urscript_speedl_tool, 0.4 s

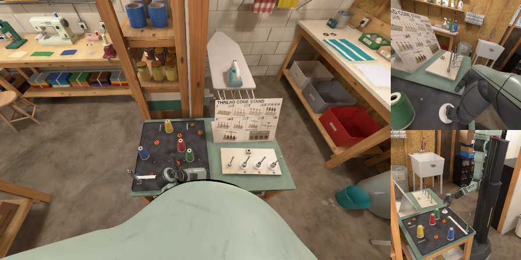R 19 835 308, 8 92 38, 100 -6 -7, 29, tips 19 23 148, 20 89 150, 8 53 89, -14 49 79. Base. Head 12 54. Camera 1747, 0 81 58, 100 0 0

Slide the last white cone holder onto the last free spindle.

speedl(in_tool([-0.010, -0.004, 0.012, 0.00, 0.00, 0.00]), a=5)
rq_move(192)
set_thumb([0.000, 0.000, 0.000])
set_index([0.000, 0.000, 0.000])
set_middle([0.000, 0.000, 0.000])
set_ring([0.000, 0.000, 0.000])
set_base([0.000, 0.000, 0.000])
set_head([0.00, 0.00])
